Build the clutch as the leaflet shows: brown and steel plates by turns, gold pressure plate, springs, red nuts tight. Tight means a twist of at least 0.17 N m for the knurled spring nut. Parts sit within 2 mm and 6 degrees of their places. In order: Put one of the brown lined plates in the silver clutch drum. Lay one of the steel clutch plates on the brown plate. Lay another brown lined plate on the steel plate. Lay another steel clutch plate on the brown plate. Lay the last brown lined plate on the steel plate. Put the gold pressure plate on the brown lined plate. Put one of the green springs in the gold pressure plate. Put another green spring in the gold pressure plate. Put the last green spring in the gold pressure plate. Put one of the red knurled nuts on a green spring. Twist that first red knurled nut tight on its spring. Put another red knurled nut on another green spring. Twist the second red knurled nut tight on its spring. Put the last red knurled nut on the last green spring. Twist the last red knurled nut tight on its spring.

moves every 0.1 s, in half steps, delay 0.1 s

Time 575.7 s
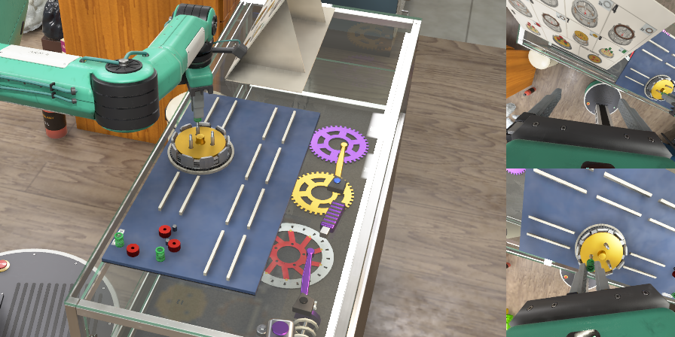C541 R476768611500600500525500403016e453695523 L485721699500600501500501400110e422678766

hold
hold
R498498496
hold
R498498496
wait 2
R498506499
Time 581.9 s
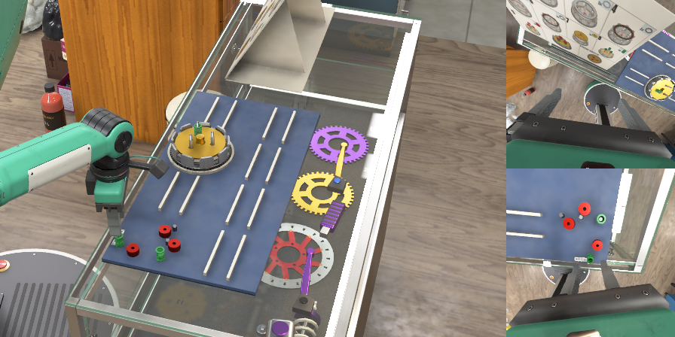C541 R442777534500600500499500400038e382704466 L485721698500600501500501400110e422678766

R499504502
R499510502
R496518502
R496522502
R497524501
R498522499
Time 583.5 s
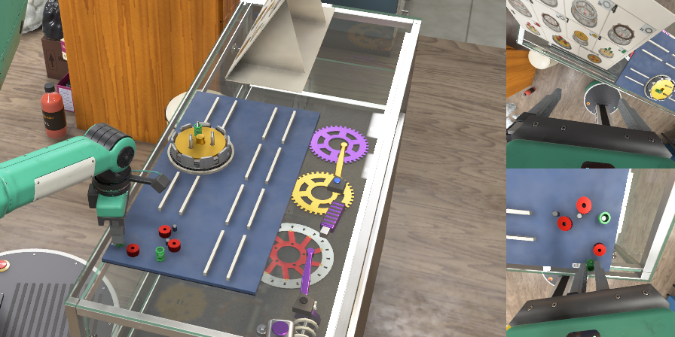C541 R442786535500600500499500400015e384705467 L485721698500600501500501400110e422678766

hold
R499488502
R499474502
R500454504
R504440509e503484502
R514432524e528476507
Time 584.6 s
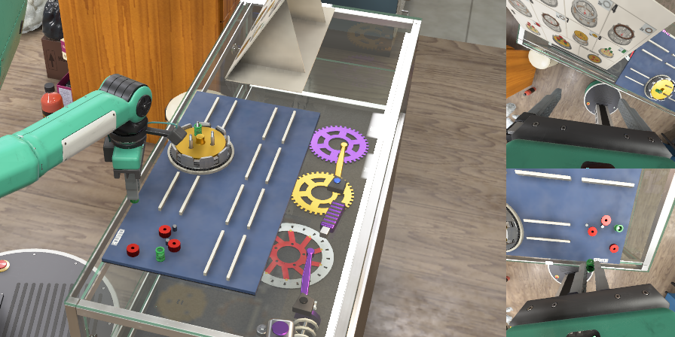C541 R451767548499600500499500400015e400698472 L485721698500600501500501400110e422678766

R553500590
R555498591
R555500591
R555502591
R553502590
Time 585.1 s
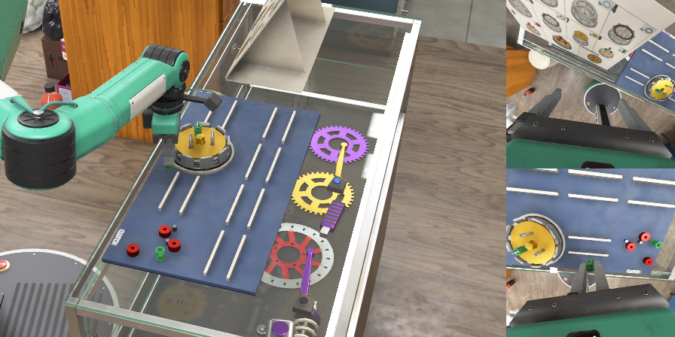C541 R468767575500600500499500400015e433694494 L485721698500600501499501400110e422678766

R554500588e573496583
R551500584e564494582
R546500577
R536500559
R525500542
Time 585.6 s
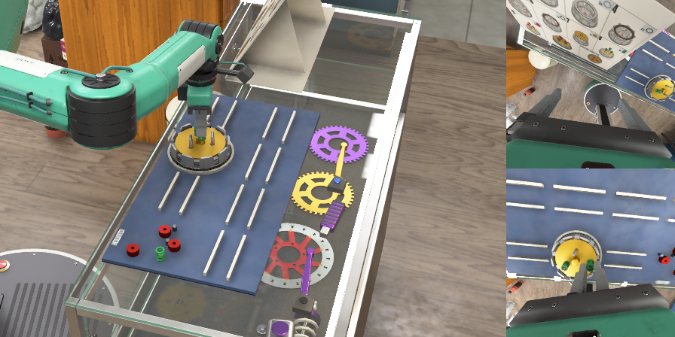C541 R481768598500600499499499400015e448693515 L485721699500600501500501400110e422678766

R513500521
R505500507
hold
R498498499
hold
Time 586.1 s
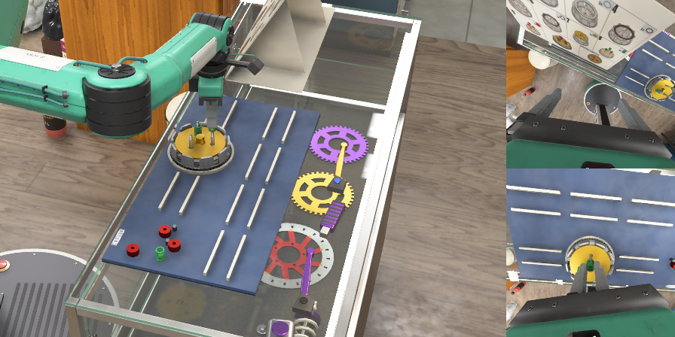C541 R484768602500600500499500400015e450694518 L485721698500600501500501400110e422678766

hold
hold
hold
R496498495
hold
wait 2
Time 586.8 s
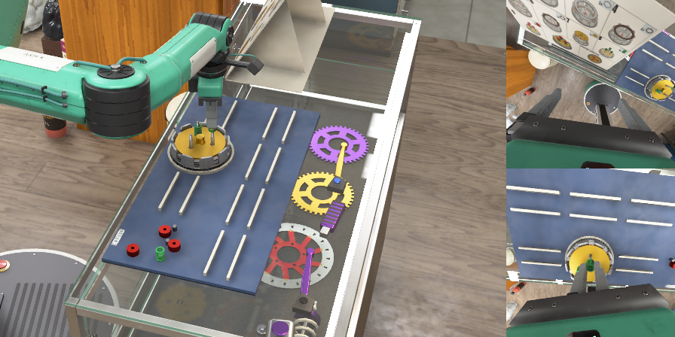C541 R484768602500600500499500400015e450694517 L485721698500600501500501400110e422678766

R498506499
R499514497
R499522497
R498526499
R497528498
R497526498
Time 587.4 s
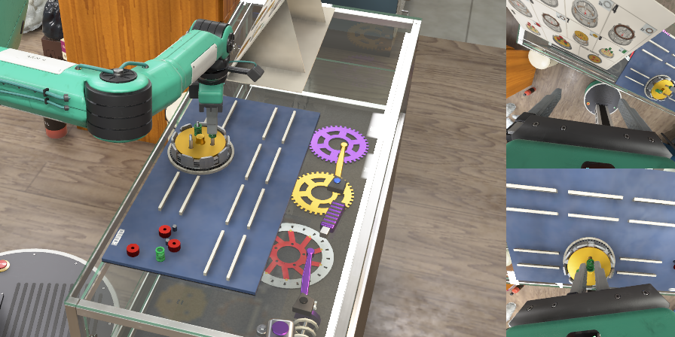C541 R484773602500600500499500400015e451697518 L485721698500600501500501400110e422678766

R498520499
R498514499
R497508498
R497504498
hold
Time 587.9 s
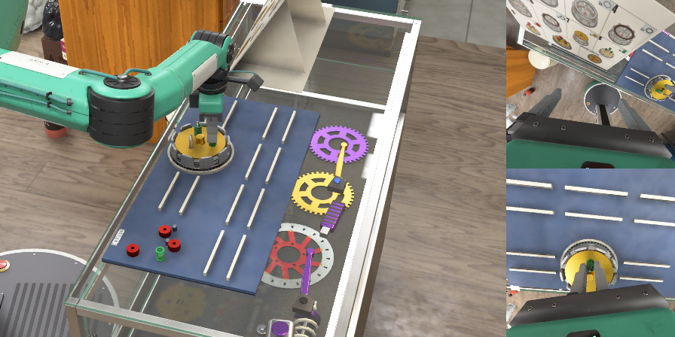C541 R484778602500600500499500400015e451699518 L485721698500600501499501400110e422678766

hold
R498500499500500500511
hold
hold
R497498498
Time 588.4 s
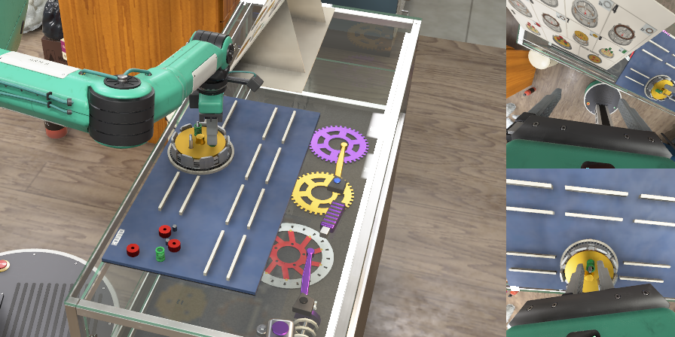C541 R484778602500600500499500400026e451699518 L485721698500600501500501400110e422678766

hold
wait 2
R498484499
R498468499500500500512
R498460496
R494464490
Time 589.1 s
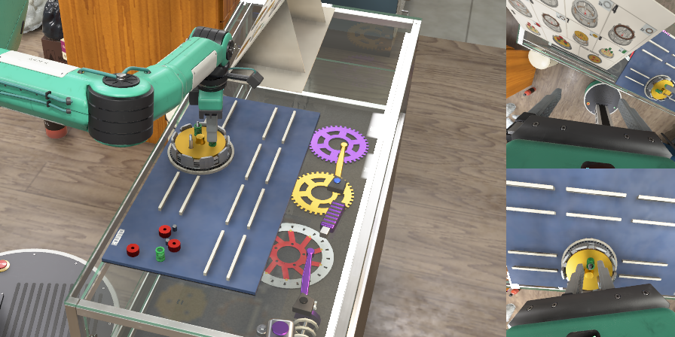C541 R484774602500600500499500400038e450697517 L485721698500600501500501400110e422678766

R491478472e487488479
R485492450e476492461
R476502424e461500439
R471506405e447502424
R467508392
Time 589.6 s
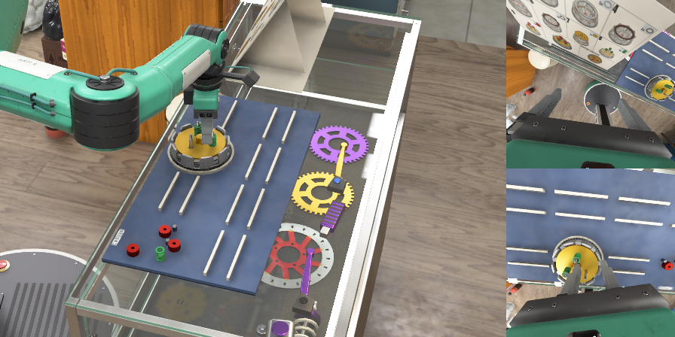C541 R481771589500600500499500400038e442695504 L485721699500600501500501400110e422678766

R466508389
R466508389
R465510391
R465510391e414508433
R466508389e412506441
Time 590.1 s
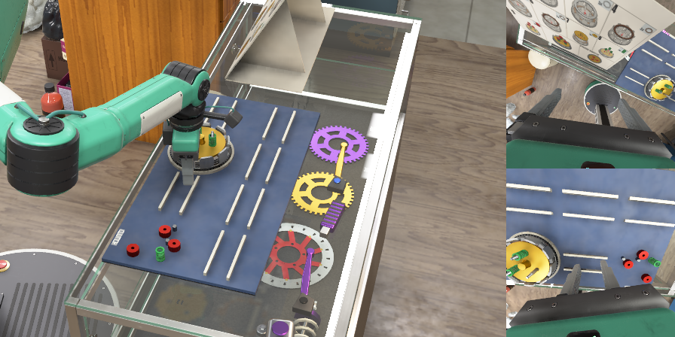C541 R472774560500600500499500400038e419698482 L485721698500600501500501400110e422678766

R466506389e409510446
R467508392e409514453
R470508403
R475508419
R483504445
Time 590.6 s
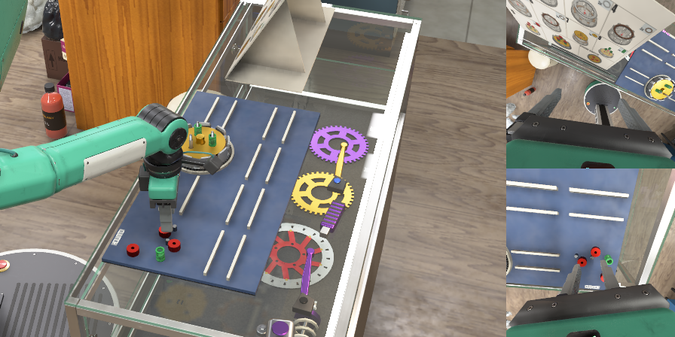C541 R465776534500600501499501400038e399700471 L485721698500600501500501400110e422678766

R488502468
R494500485
hold
R497498501
hold
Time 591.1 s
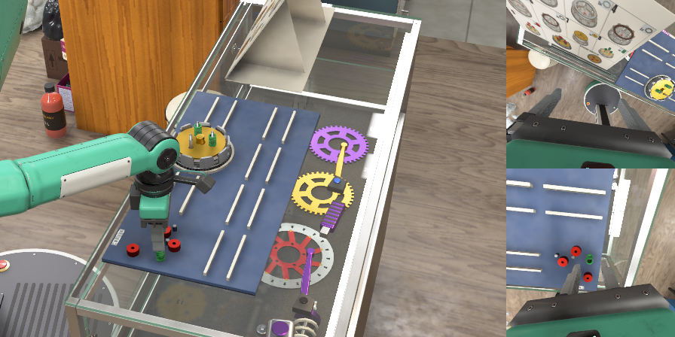C541 R463777525500600500499500400038e391702468 L485721698500600501500501400110e422678766

hold
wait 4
R500498504
hold
hold
hold
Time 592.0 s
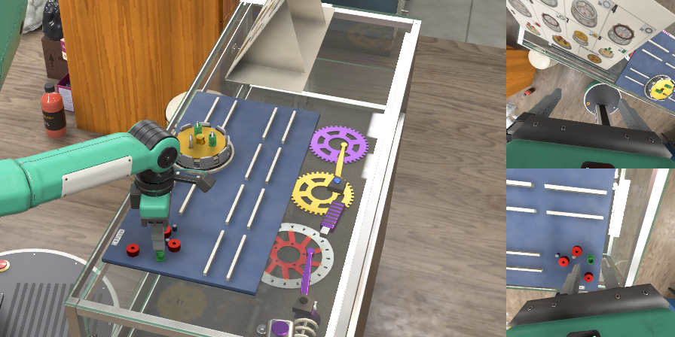C541 R463777525500600500499500400038e391702469 L485721698500600501500501400110e422678766

R497504501
R496512502
R495518504
R495522504
R496524502
R497522501
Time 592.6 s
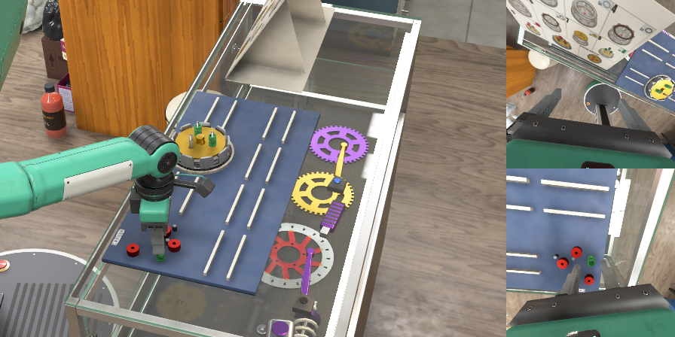C541 R463781526500600500499500400038e392703469 L485721698500600501500501400110e422678766

R497516501
R499512502
hold
R497502501
R497500501500500500462
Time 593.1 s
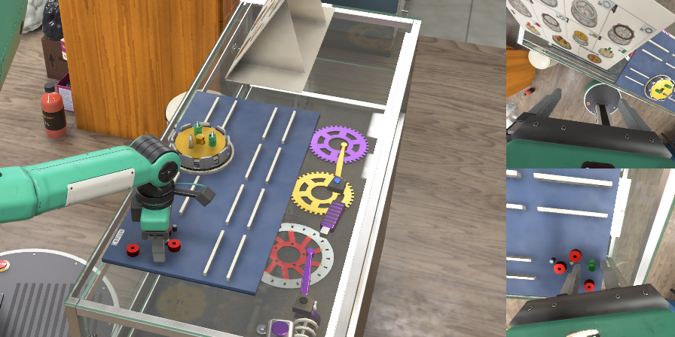C541 R463785526500600500499500400038e393704469 L485721698500600501500501400110e422678766

hold
hold
hold
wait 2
R497490501
R498476503
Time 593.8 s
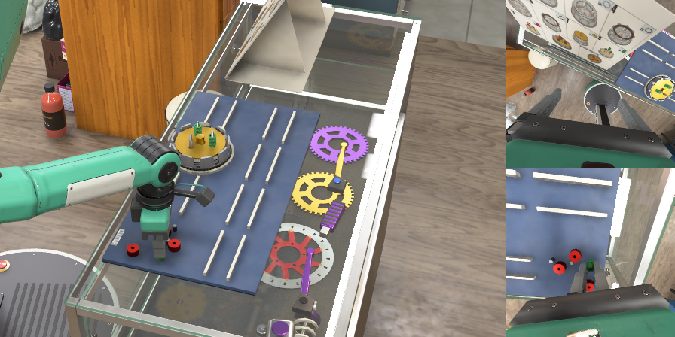C541 R463785526500600500499500400015e393704469 L485721698500600501500501400110e422678766

R500456509
R501438519e510480506
R503430539
R509430558
R510446579
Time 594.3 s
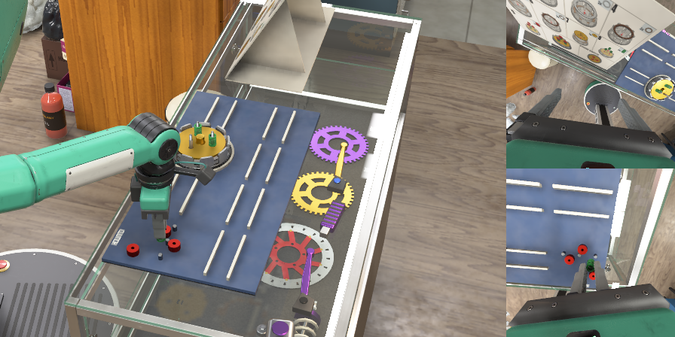C541 R463774530501600500499500400015e394700470 L485721698500600501500501400110e422678766

R512466592
R515486600
R513498604e590482548
R513502604e590486556
R513502604e587488561
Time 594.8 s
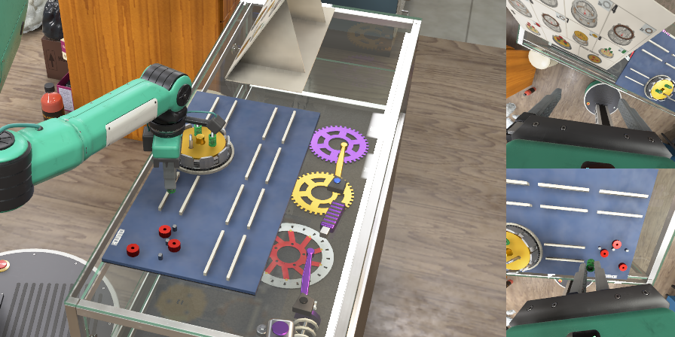C541 R467766557500600499499499400015e419694482 L485721698500600501499501400110e422678766

R513502604e584492566
R514502602e580494570
R512504601e578498578
R511504598e570500579
R511502587e557502569
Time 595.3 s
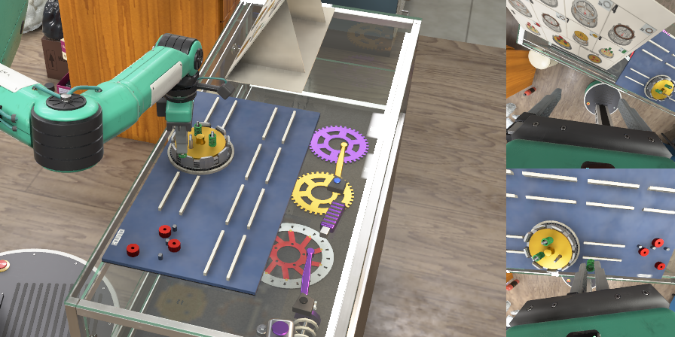C541 R471767585500600499499499400015e440693502 L485721698500600501500501400110e422678766

R509502569e544504560
R504500546e529504542
R501500526e517504526
R499500511e507502511
hold
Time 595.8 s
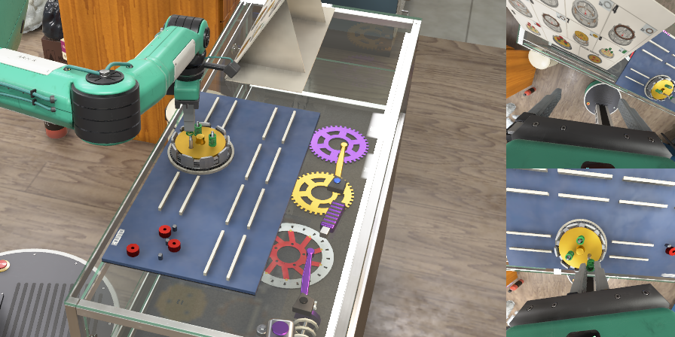C541 R473768599500600499499499400015e447693512 L485721698500600501499501400110e422678766

R498498499
hold
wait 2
R498498496
R497500494
hold
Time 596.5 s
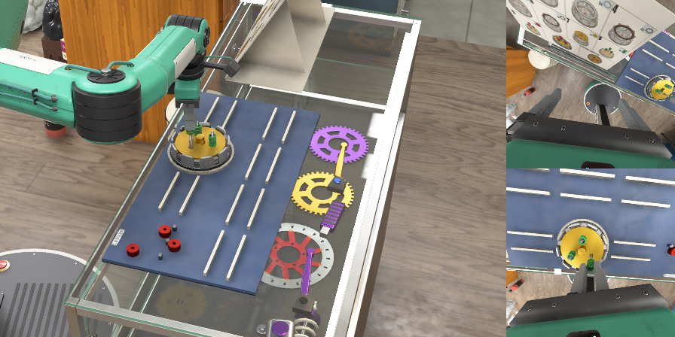C541 R473768599500600500499500400015e447693512 L485721698500600501500501400110e422678766

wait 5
R498498499
hold
hold
hold
R500502500
R500506500
R498512499
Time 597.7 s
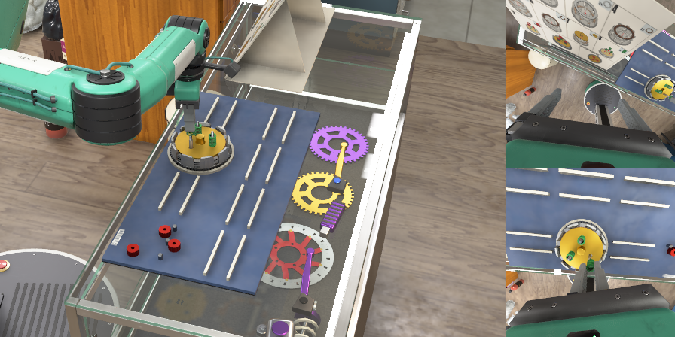C541 R473768599500600500499500400015e447693512 L485721698500600501500501400110e422678766

R498520499
R498526499
R498528499
R497526498
R496520500
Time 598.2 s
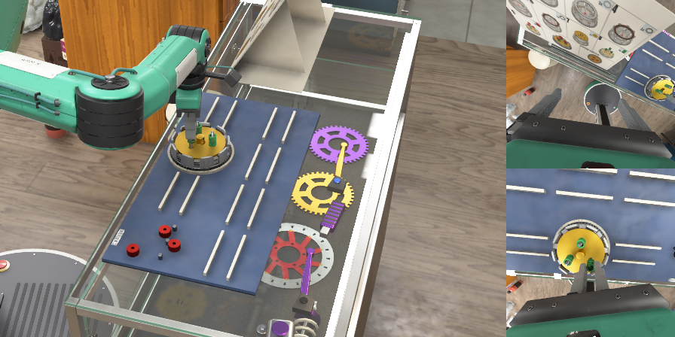C541 R473775599500600500499500400015e448697513 L485721698500600501500501400110e422678766

R498512499
R498506499
R497504498
hold
hold
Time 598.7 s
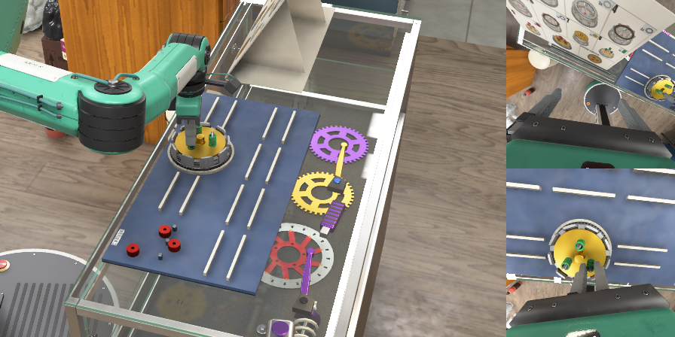C541 R473778599500600500499500400015e448698513 L485721698500600501500501400110e422678766

R498500499502500501511
hold
R497500498500500500500
hold
hold
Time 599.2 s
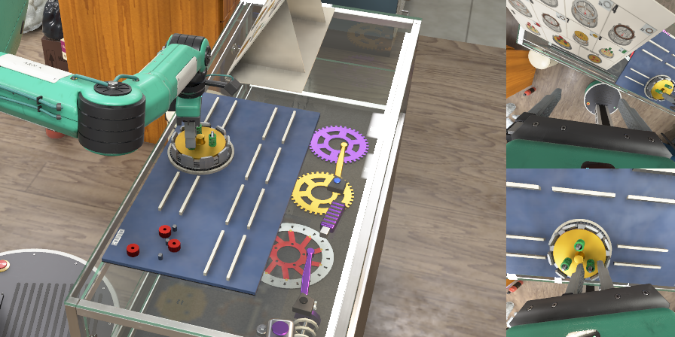C541 R473778599500600500499500400026e448699513 L485721698500600501500501400110e422678766

hold
R498486499
R498472499500500500504
R498462496500506500500
R496462491500512500500
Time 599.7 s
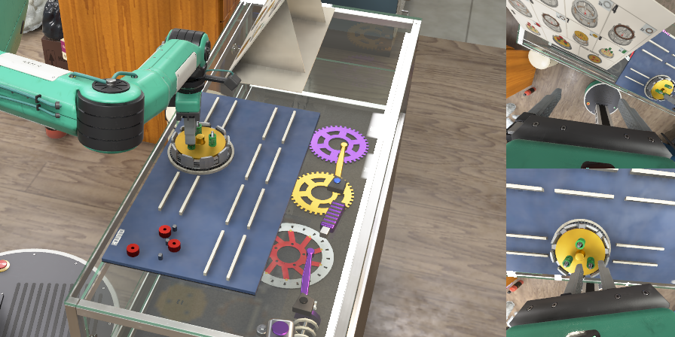C541 R473773599500600500498500400030e447696512 L485721698500600501500501400110e422678766

R493476475500514500500e486484480
R491494456500512500500e476490466
R487506433500514500500
R483512417500514500500
R481516404500514500500
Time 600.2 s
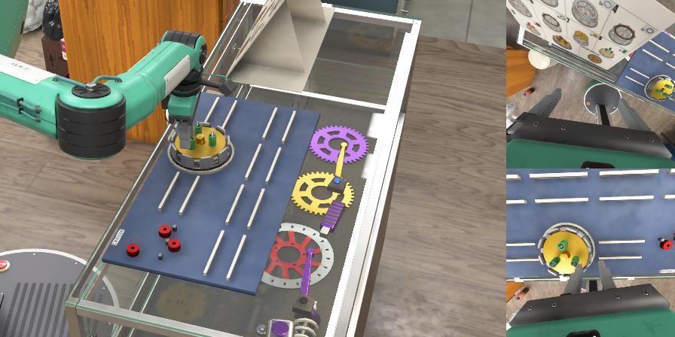C541 R471771588500600500486500401030e442694505 L485721699500600501500501400110e422678766

R481516400500514500500
R481516400500512500500
R480516401500512500500e427506438
R480516401497514501500
R481516404497514501500
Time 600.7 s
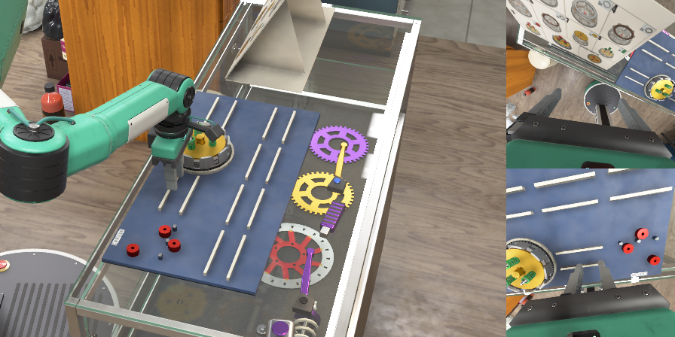C541 R467776561500600501474501403030e423698485 L485721698500600501500501400110e422678766

R481516416500514500500
R486514432500514500500
R489510455498510499500
R494504474498508499500
R497500489
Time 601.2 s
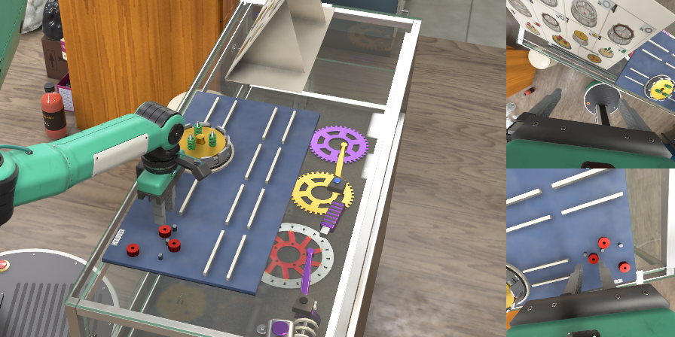C541 R463780543500600500463500407030e406701474 L485721698500600501500501400110e422678766

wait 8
R499498502
hold
hold
hold
R497504501
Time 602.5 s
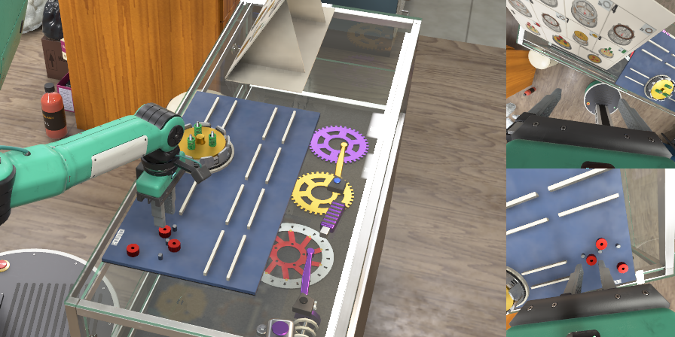C541 R464780542500600500462500408030e405701474 L485721698500600501500501400110e422678766

R496512500
R497520498
R498524499
R497526501
R497524501
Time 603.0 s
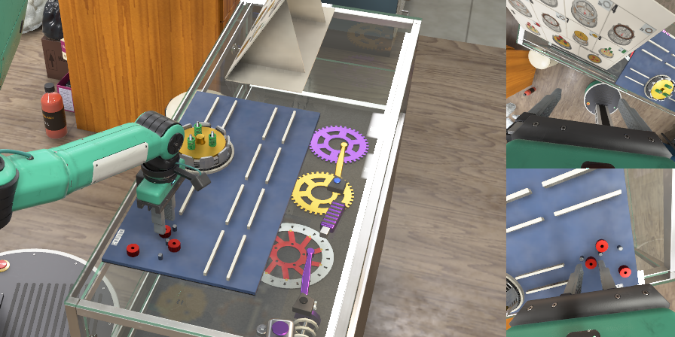C541 R463785542500600500462500408030e406702474 L485721698500600501500501400110e422678766

R497518501
R497514501
hold
R497516498501500503471
hold
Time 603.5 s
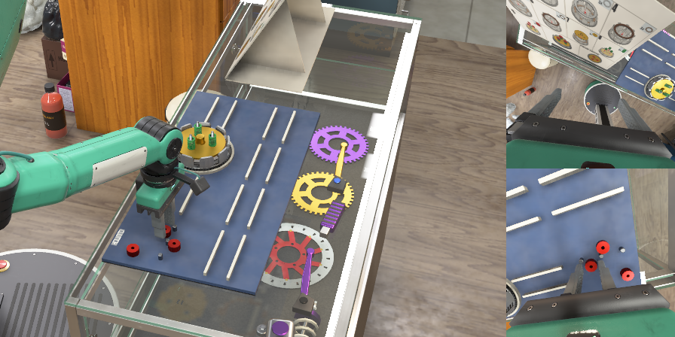C541 R464787542502600501462501408029e406703474 L485721698500600501499501400110e422678766

R497516498
hold
hold
hold
hold
R495496497498500503510
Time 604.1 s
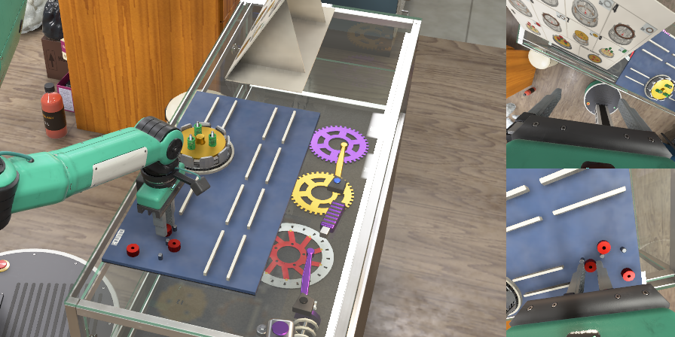C541 R464787542502600501462502408022e406704474 L485721698500600501500501400110e422678766

R495478497498500503508e503486502 Le501500498
R498464499
R497462501
R495474502
R496486500
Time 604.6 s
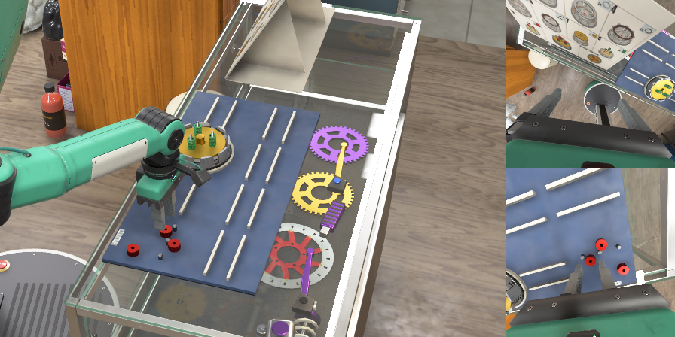C541 R463781542500600500462500407030e405701474 L485721698500600501500501400110e422678766

hold
R500498500
hold
hold
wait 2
R497500501500516500508
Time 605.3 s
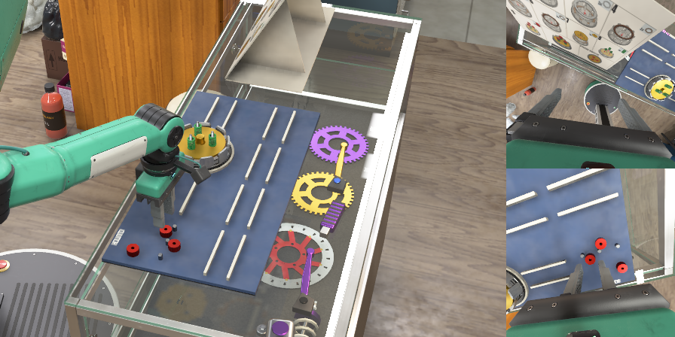C541 R463780542500600500462500407030e405701474 L485721698500600501500501400110e422678766

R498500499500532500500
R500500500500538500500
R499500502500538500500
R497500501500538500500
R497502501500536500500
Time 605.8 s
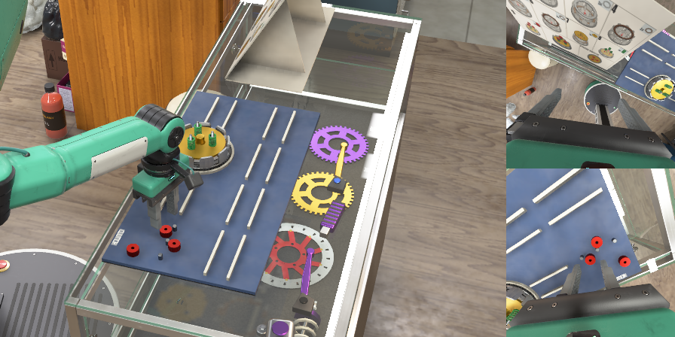C541 R464780542500600500440500420038e405701474 L485721698500600501500501400110e422678766

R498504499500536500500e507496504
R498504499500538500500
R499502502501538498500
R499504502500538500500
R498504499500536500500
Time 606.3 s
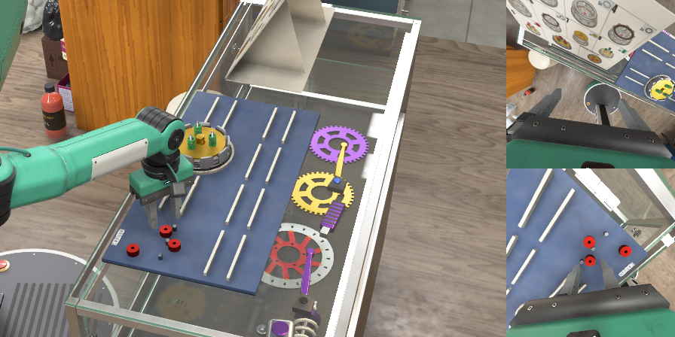C541 R464782542500600501414500449038e405702474 L485721698500600501500501400110e422678766

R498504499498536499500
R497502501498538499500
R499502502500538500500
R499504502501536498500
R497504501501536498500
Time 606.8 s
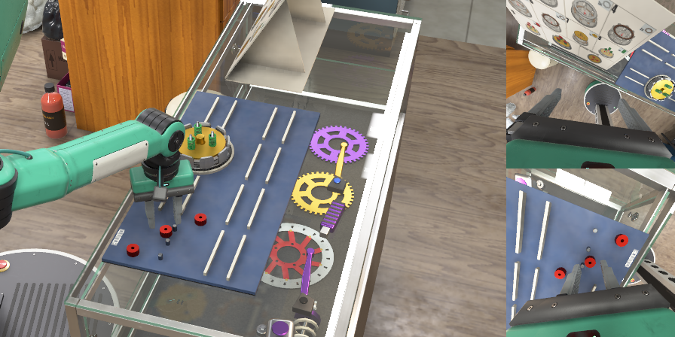C541 R464783542500600500402500479038e405702474 L485721698500600501500501400110e422678766

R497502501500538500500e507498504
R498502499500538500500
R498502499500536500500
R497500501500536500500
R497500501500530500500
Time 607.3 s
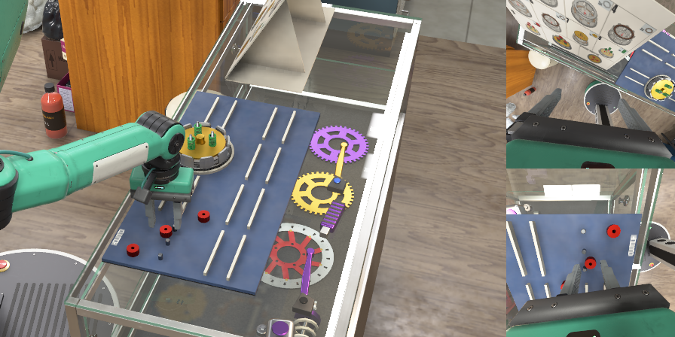C541 R464784542500600500401500514038e405703474 L485721698500600501500501400110e422678766

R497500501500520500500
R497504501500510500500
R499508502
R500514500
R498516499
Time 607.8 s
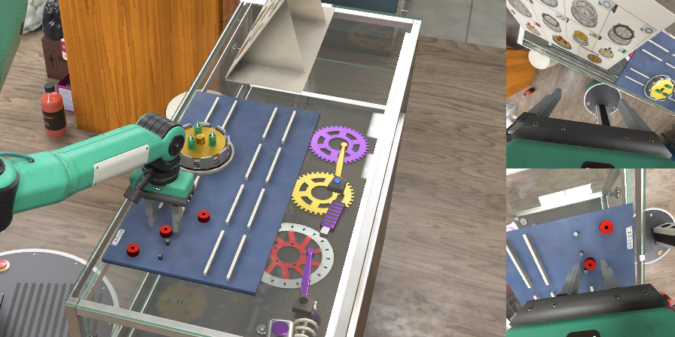C541 R464786542500600500405500530038e406704474 L485721698500600501500501400110e422678766

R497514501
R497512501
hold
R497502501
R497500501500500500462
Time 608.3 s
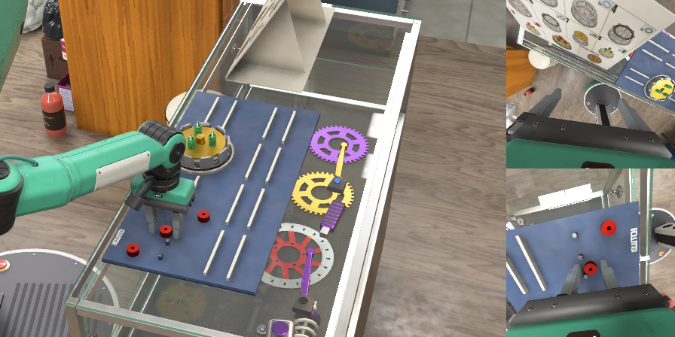C541 R464789542500600500405500530038e406705474 L485721698500600501500501400110e422678766

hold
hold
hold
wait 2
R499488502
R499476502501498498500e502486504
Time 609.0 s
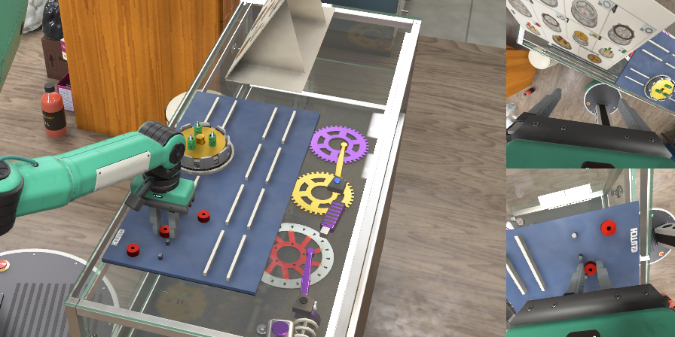C541 R464789542500600500405500530023e406705474 L485721698500600501500501400110e422678766

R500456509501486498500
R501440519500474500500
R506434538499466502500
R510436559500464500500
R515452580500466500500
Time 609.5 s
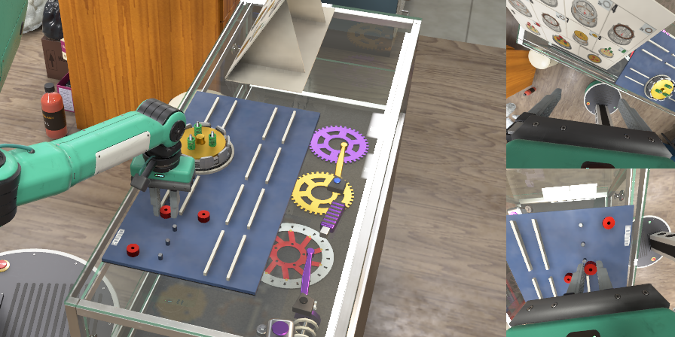C541 R465776548500600500400500510023e411699477 L485721698500600501500501400110e422678766

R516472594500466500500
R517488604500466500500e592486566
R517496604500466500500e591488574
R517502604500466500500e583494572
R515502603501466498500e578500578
